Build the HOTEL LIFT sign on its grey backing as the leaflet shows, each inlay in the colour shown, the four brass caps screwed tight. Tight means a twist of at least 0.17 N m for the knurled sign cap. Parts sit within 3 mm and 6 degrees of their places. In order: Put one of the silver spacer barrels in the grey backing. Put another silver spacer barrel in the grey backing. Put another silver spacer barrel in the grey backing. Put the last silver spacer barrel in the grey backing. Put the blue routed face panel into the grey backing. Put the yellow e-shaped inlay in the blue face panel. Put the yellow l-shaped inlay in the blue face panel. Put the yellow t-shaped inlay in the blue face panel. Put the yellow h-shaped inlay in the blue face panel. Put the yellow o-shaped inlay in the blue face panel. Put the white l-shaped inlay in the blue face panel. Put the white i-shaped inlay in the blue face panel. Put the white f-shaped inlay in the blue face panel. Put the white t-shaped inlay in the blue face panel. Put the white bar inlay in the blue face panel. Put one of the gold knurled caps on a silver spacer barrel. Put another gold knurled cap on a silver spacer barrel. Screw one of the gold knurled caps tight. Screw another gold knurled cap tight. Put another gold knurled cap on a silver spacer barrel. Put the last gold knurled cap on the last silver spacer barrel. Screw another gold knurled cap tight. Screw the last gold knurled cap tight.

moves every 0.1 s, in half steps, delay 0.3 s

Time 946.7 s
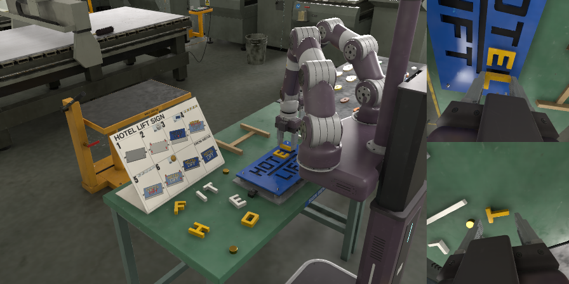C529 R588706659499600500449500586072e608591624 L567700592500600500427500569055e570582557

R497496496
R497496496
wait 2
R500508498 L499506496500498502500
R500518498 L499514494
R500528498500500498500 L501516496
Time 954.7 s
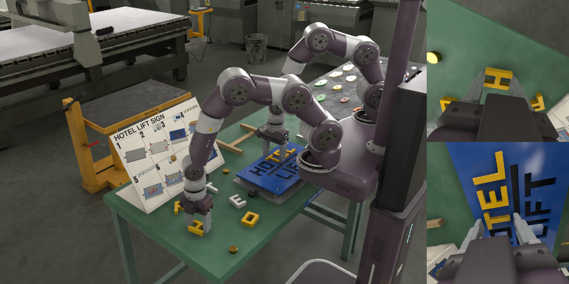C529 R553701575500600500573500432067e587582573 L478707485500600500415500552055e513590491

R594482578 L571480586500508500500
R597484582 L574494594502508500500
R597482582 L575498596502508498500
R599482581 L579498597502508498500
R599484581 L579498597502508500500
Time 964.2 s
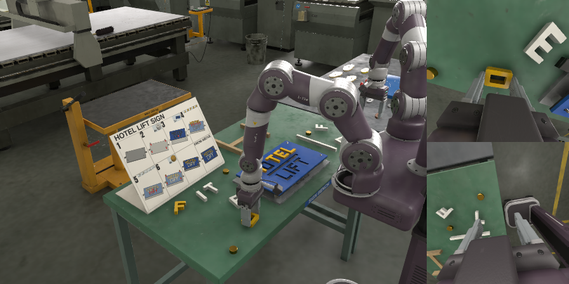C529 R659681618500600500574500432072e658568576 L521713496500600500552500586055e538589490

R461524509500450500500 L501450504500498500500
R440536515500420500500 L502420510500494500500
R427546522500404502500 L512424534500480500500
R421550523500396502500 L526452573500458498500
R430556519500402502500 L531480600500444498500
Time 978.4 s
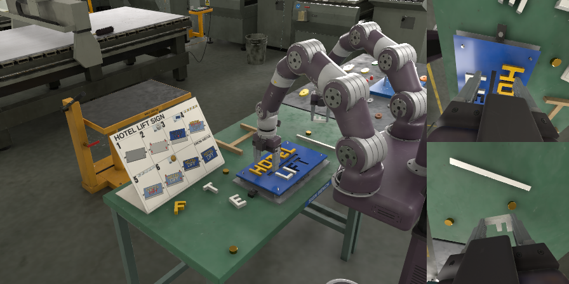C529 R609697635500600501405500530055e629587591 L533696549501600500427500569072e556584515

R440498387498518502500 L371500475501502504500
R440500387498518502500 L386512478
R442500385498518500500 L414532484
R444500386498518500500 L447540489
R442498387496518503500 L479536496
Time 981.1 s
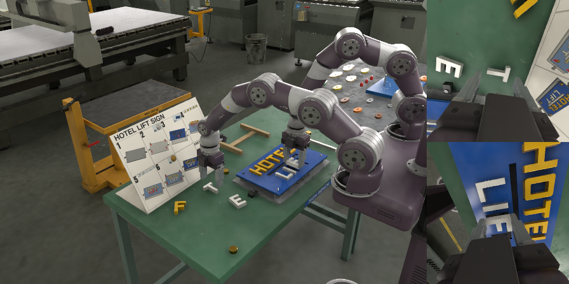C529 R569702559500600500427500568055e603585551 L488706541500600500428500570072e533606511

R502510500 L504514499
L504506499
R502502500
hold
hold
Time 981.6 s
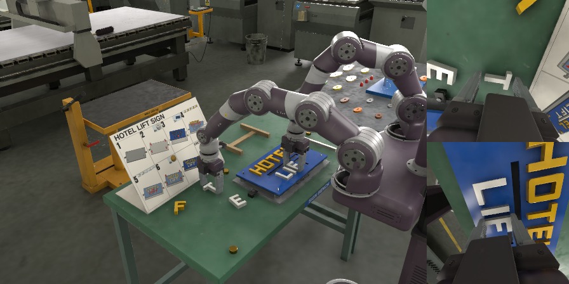C529 R569706559500600500427500568055e602587551 L488713541501600500429500571072e532611512

R502502500500500500514 L502498502500500502460
R502502500500500500506 L502498502500500502460
L502496500500500500460
L502498500500500500490
R504488499 L502488500500500500490
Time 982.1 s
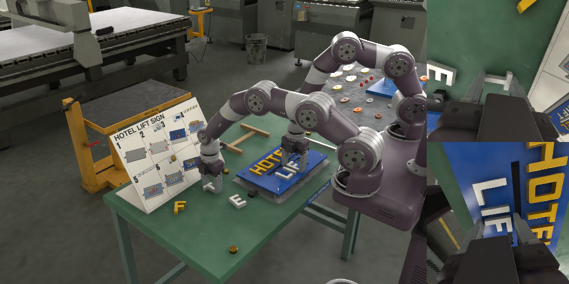C529 R569706559500600500427500568064e602588551 L488713541500600500429500570055e532610512

R504472501 L502470500500500500490
R515460517500514500500 L508444501
R539458544500538500500 L519416505
R562468570498560500500 L550418515
R578484589500574498500 L589452528498498498500
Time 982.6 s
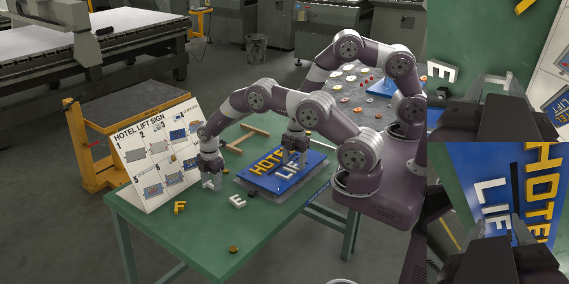C529 R569701560500600500429500571061e605584552 L488707541500600500429500570055e533606511

R583496596500580498500 L615482538
R581500597502582498500 L619494539
R581500599502582498500 L621498539
R583500596502582498500 L623498536
R583500594502580498500 L623498536500498498500
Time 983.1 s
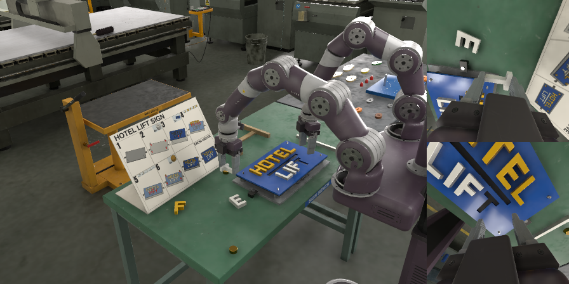C529 R589697583499600499490501599061e617578565 L511696549500600500428500570055e548590514

R580498593504580497500 L621498537
R568510579504568497500 L621500539
R549532556502548498500 L621500537
R528542531502528498500 L618500535
R512536512 L619500537502498498500
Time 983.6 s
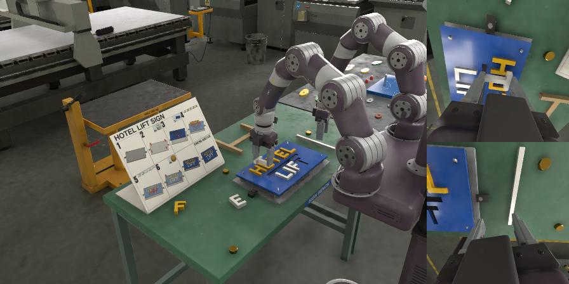C529 R609698608500600499559501581061e629580580 L544696560499600499428500569055e566585521

R502522502e495514507 L608502533e558498528
R500508498502500500500e495506505 L590504526e527498515
R500500498 L564512517e534512518
L534522508500500500500
L510518500
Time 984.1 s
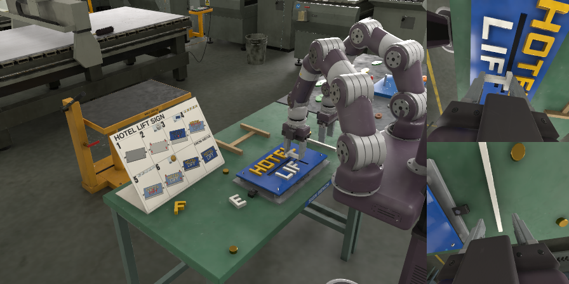C529 R613706613500600500569500573061e629586586 L574696569500600500427500568055e582584528

L502508498
hold
hold
hold
hold
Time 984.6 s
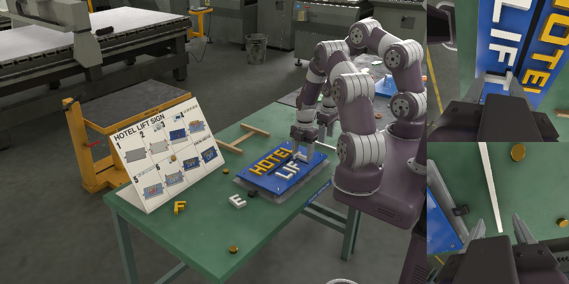C529 R613706612500600500569500573061e629586586 L578700571500600499427500568055e584587530

hold
R499498496 L497498496
hold
R499496496
hold
R500498498
R500498498500500500467 L500500498
L502508498
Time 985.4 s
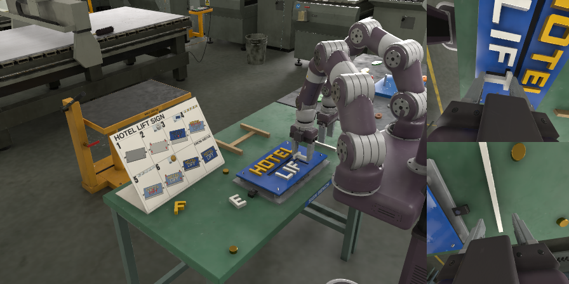C529 R613706612500600500569500573061e629586586 L578700571500600499427500568055e584587530

R500500498 L502514498502502500500
R500508498 L502516498
R501518496 L501514496
R501528496502502502500 L500512498
R500532498 L500510498
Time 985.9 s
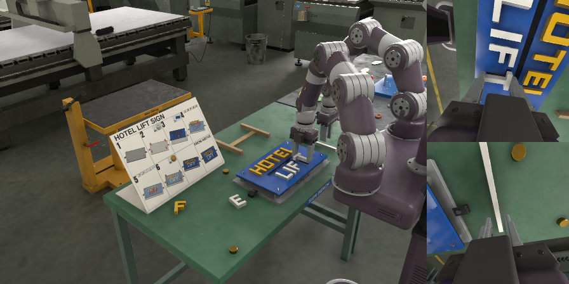C529 R613706612500600500569500573028e628586587 L578702571500600500428500569055e584589531

R500526498
R502516498500500500500
R501506496
hold
hold
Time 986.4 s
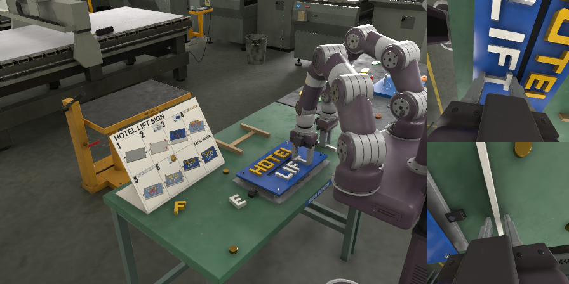C529 R613714612500600500569500572028e627592590 L578705571500600500428500569055e584590532

hold
R500498498500500500472 L502500498500500500514
L502500498500500500506
L500498498
hold
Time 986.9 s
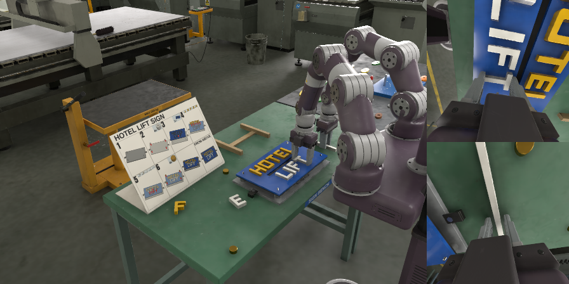C529 R613714612500600500569500572016e627592590 L578705571500600500428500569069e584590532

R500488498 L499488496
R500470498 L499470496
R497444493500504500500 L488460478500496500500
R487414484500510500500 L465458445500492500500
R462418462500526500500 L445468415500488500500
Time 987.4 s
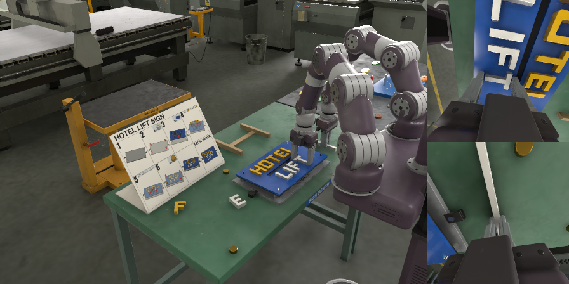C529 R613712612500600500569500572011e627590589 L578702570500600500428500569061e584588530

R431454434500550500500 L434484396500486500500
R407484418498564500500 L427496392500486500500
R403496414498568502500 L427500392498486500500
R404500412498570502500 L431500391498484500500
R406498412498570502500 L433498390498484502500
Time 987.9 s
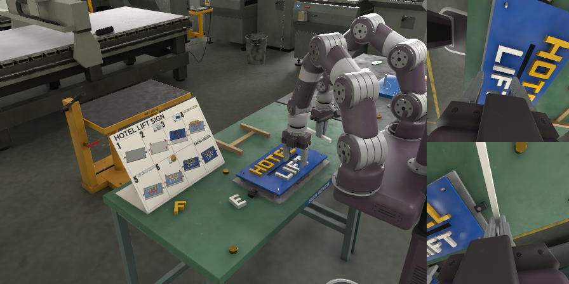C529 R599697600501600501590499544011e623579575 L563696548501600501421500561061e575578517

R406498410498570502500 L431498391498486502500
R404498410499570504500 L430500389496486501500
R404500412499570504500 L431500391496484501500
R407500414498568502500 L429500393498484502500
R416500420498562502500 L429500391498484502500
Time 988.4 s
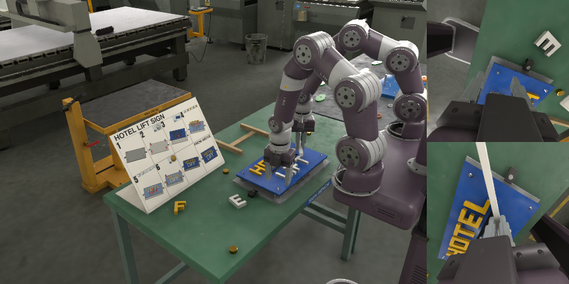C529 R573697577501600501598499479011e608582560 L544696519501600501413500549061e562574501

R431504436499552504500 L431500393496486503500
R453512456498536502500 L431500393496486503500
R478520478498516502500 L431498391496484501500
R495520493498504502500 L429498393496484501500
L429500393496486503500
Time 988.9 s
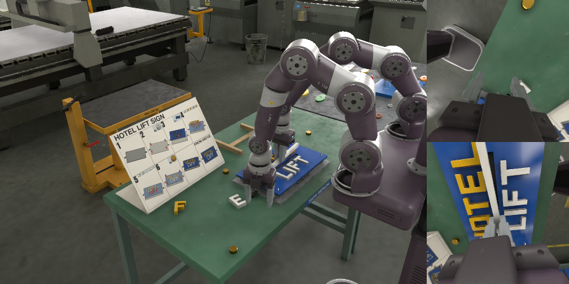C529 R553698558501600501575499434011e598589550 L524696490501600502407500536061e550575482

L440512405496488503500
L459534430496490501500
L476542460
L489536484
L497522496498500502500
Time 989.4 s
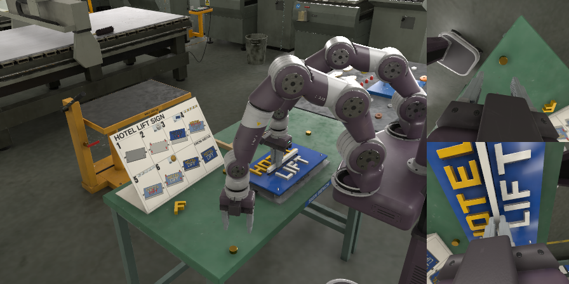C529 R552701557500600500574500432011e596591550 L507700464501600501403501523061e540581466

L502508500
L504500499
hold
hold
hold
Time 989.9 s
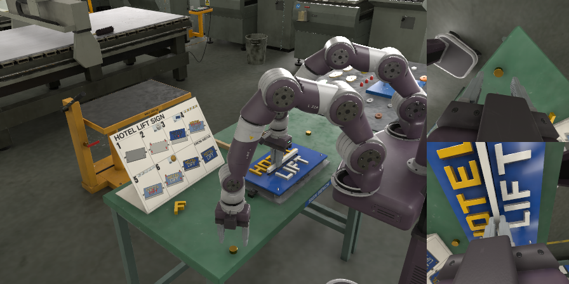C529 R552701557500600500574500432011e596591550 L505705462500600500403500523061e536586465

hold
R505500503 L504498501
hold
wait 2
R502502500504500497500 L502498502500500500480
R502508502505500495500
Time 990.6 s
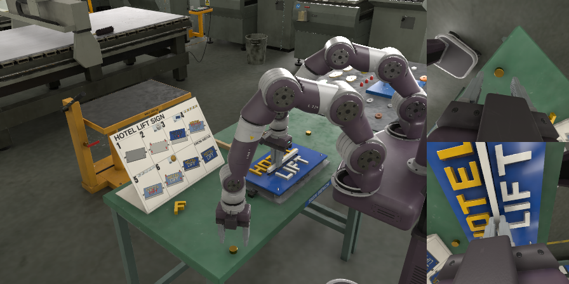C529 R552701558500600500574500432011e596591550 L506705462500600500403500523061e536586465

R502510502506500497500 L500506500
R502508500506500497500 L498518500
R502506500 L498528500
R502506500 L500534500
R502504498 L500528500
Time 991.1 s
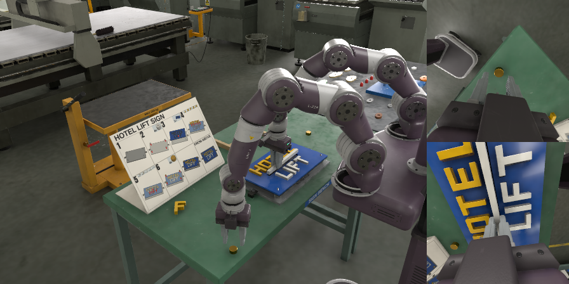C529 R552703558503600503574500432011e594593549 L505707463500600500403500523041e535587465

R502500498498500502500 L502516500
R502500498497500505500
R500502500495500505500 L502500500
R502504500494500503500
R502504500497500505500
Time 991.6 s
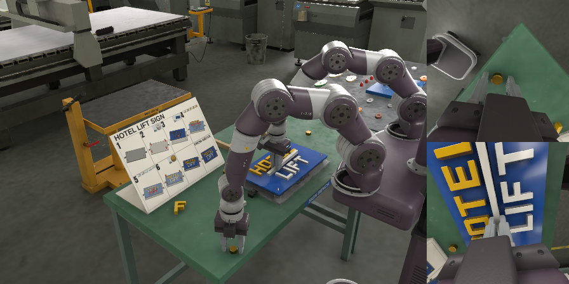C529 R552705558503600503574500432011e594594549 L505714463501600500403500523041e531592465

hold
hold
hold
R502498500498500500514 L504498499500500502460
R502498500498500500504
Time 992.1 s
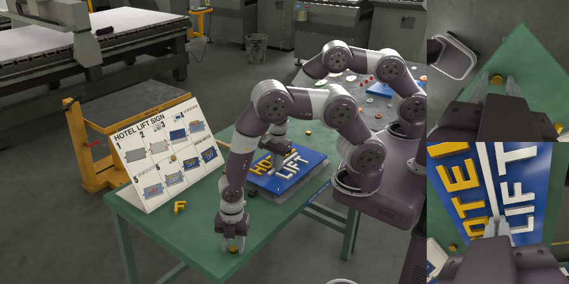C529 R552706558500600501573500432011e595594550 L504714462500600500403500523041e531593465

hold
hold
R502500502
hold
R504488499 L502488500
R504470499 L502474500
